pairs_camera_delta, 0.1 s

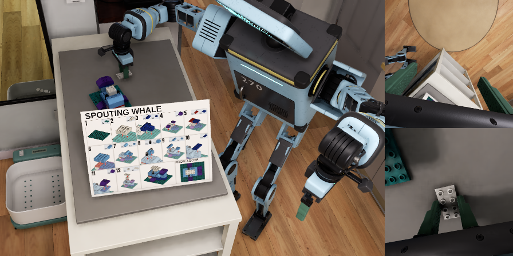R -296 -239 1899, -5 66 75, -51 -66 55, 31. L 305 182 1096, -6 67 74, -68 52 -52, 110. Base. Camera 1296, 6 -67 -74

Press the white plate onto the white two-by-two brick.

R: position x=+0 y=+0 z=+0 rotation rx=-0.1 ry=-0.1 rz=+0.1 grip=-31 | L: position x=+0 y=+0 z=+0 | base forward=+0 left=+0 turn_left=+0.0
